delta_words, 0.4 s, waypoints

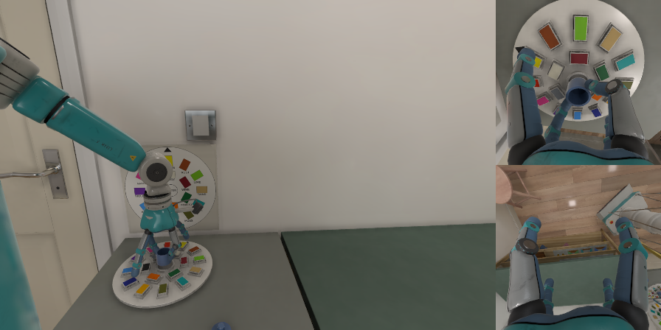R 513 -5 -247, 0 100 0, -66 0 75, 126, tips 0 -73 123, 72 0 123, 0 72 123, -72 0 123. L -206 349 487, 0 100 0, 88 0 -47, 31, tips 0 22 123, 79 0 120, 0 -22 123, -78 0 121. Base. Head 49 15. Camera 399, 0 25 97, 100 0 0

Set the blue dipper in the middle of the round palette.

R right 0 L right 1 down 2 close 14t500491496i497500501m500514494r500500500 B500500500
